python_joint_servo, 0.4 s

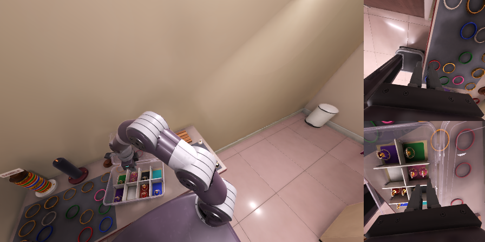R joints -37 33 17 90 0 39 139, 410 71 956, 1 0 -100, 98 -21 1, 16. L joints 60 2 23 132 0 24 -150, 181 400 989, -1 -1 -100, 100 0 -1, 16. Torso joints 735. Base. Camera 15 -33 1615, 64 -32 -70, -44 -90 0
right.servo_j([-0.639, 0.584, 0.293, 1.572, -0.003, 0.680, 2.419])
right.gripper.move(0.016)
left.servo_j([1.048, 0.035, 0.393, 2.300, 0.000, 0.424, -2.616])
left.gripper.move(0.016)
torso.move(0.735)
base.move(0.000, 0.000, 0.000)

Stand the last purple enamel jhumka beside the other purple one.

right.servo_j([-0.482, 0.376, 0.397, 1.842, 0.003, 0.520, 1.835])
